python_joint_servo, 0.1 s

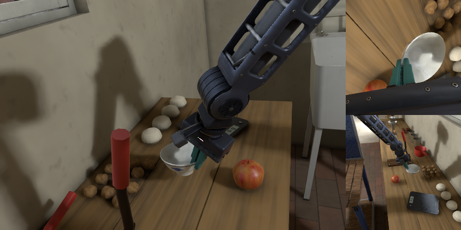R joints -104 35 -4 106 -28 21 145, 42 686 901, 14 37 -92, 31 86 40, 3. Camera -442 489 1318, 79 39 -47, 37 -92 -15
arm.servo_j([-1.809, 0.613, -0.068, 1.852, -0.482, 0.363, 2.533])
arm.gripper.move(0.003)

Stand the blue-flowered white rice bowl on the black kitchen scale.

arm.servo_j([-1.669, 0.598, -0.023, 1.865, -0.477, 0.340, 2.423])
arm.gripper.move(0.000)
